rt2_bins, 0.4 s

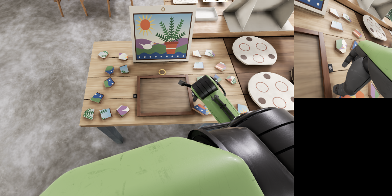R 341 -353 53, -10 1 -100, 60 -80 -6, 31, tips 15 15 125, 15 78 126, 6 44 75, -10 40 66. Base. Head -17 64. Camera 109 -19 683, 42 -13 -90, -30 -95 0

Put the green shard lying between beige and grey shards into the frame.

0 125 130 129 129 128 129 172 128 128 128 128 128 128 128 128 128 128 128 128 128 128 128 128 128
